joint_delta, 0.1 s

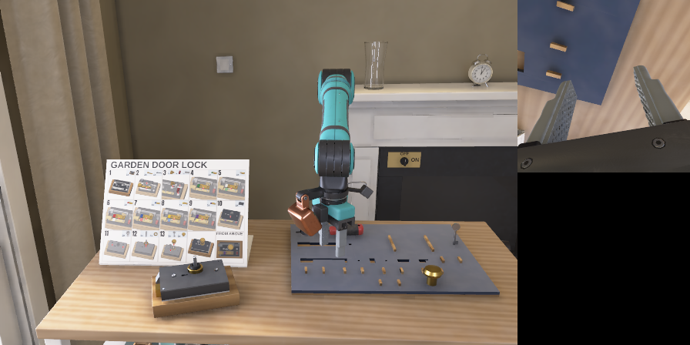R joints 4 8 94 0 78 54, 738 -50 125, -1 0 -100, 85 53 -1, 57. Camera 1789 -126 681, -94 -9 -33, -8 100 -3

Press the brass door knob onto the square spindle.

R436493508503495493500
